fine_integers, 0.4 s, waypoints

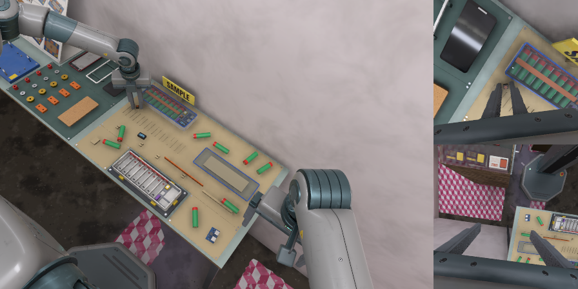R 419 -432 303, 0 0 -100, 0 100 0, 128. L 641 245 16, 0 0 -100, 67 -74 0, 20. Base. Camera 174 -385 949, 47 25 -84, 60 -80 9
41937,-43246,30298,-2,-31394,-23,12800,64116,24515,1592,-29290,-11311,16,2002,0,0,0

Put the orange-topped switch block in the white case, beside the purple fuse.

41946,-43233,30298,-2,-31396,-33,12800,64147,24556,1496,-29329,-11179,25,602,-4,-7,1
